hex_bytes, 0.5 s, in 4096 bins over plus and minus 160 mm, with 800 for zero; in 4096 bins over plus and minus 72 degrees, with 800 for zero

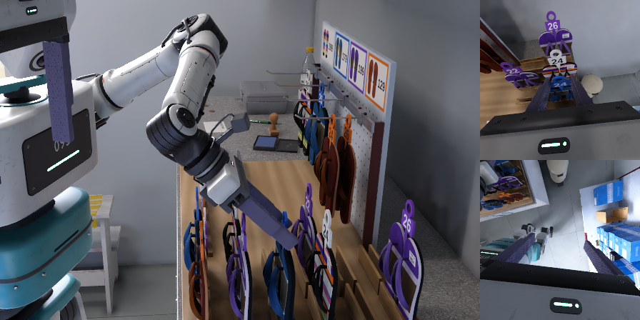R -231 228 612, 0 100 0, -28 0 -96, 128. L 82 463 871, 70 71 7, 9 0 -100, 50. Base. Camera 1572, 0 36 93, 100 -1 0

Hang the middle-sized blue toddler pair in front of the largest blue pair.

8008008008008008000009A27AF668800800800A6D800800800
